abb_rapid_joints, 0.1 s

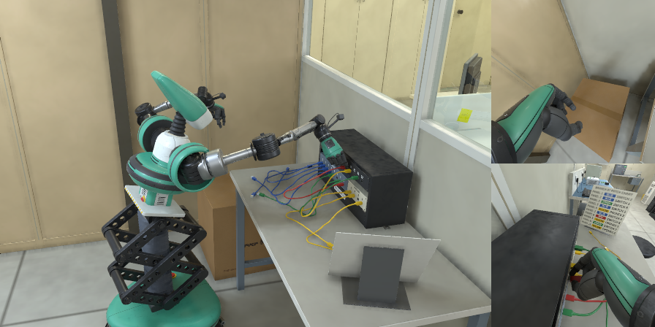R joints 129 28 -113 53 -113 98 -38, 730 -368 958, 48 -17 -86, -38 -92 -3, 0, tips 4 41 121, 15 62 125, 6 45 62, -10 43 56, -22 42 50. L joints 107 88 -63 129 -108 93 -99, 487 345 964, 14 -17 -97, -76 -65 0, 14, tips 15 -27 124, 15 -68 126, 6 -43 74, -10 -40 66, -21 -39 59. Torso joints 116. Base. Camera -520 -1749 1776, 44 80 -41, 88 -48 0
T_ROB_R: MoveAbsJ [128.6,27.5,-113.1,53.3,-112.6,97.6,-38.1], vmax, fine, tool0;
T_ROB_R: g_MoveTo 0.0;
T_ROB_R: Set_thumb [4.0,41.4,120.5];
T_ROB_R: Set_index [15.3,61.7,125.4];
T_ROB_R: Set_middle [6.4,45.0,62.3];
T_ROB_R: Set_ring [-9.7,43.3,55.7];
T_ROB_R: Set_little [-22.2,42.2,50.4];
T_ROB_L: MoveAbsJ [106.8,87.9,-62.9,128.7,-108.4,92.6,-99.0], vmax, fine, tool0;
T_ROB_L: g_MoveTo 13.8;
T_ROB_L: Set_thumb [15.1,-26.6,124.0];
T_ROB_L: Set_index [15.1,-67.6,125.6];
T_ROB_L: Set_middle [6.5,-43.1,74.3];
T_ROB_L: Set_ring [-10.1,-39.9,65.8];
T_ROB_L: Set_little [-21.5,-38.5,59.4];
Set_torso [116.3];
Set_base [0.0,0.0,0.0];

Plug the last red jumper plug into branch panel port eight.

T_ROB_R: MoveAbsJ [127.6,26.3,-113.2,50.6,-112.9,95.7,-39.2], vmax, fine, tool0;
T_ROB_R: Set_thumb [18.6,64.8,110.4];
T_ROB_R: Set_index [22.0,29.6,109.2];
T_ROB_R: Set_middle [6.4,44.8,62.6];
T_ROB_R: Set_ring [-9.9,43.1,55.6];
T_ROB_R: Set_little [-21.9,42.2,50.3];
T_ROB_L: MoveAbsJ [106.6,87.3,-63.1,128.0,-108.7,92.7,-99.0], vmax, fine, tool0;
T_ROB_L: g_MoveTo 13.9;
T_ROB_L: Set_thumb [15.2,-26.4,124.1];
T_ROB_L: Set_index [15.0,-67.9,125.5];
T_ROB_L: Set_middle [6.4,-43.2,74.5];
T_ROB_L: Set_ring [-10.1,-39.9,65.5];
T_ROB_L: Set_little [-21.2,-38.5,59.4];
Set_base [-0.1,0.0,0.0];
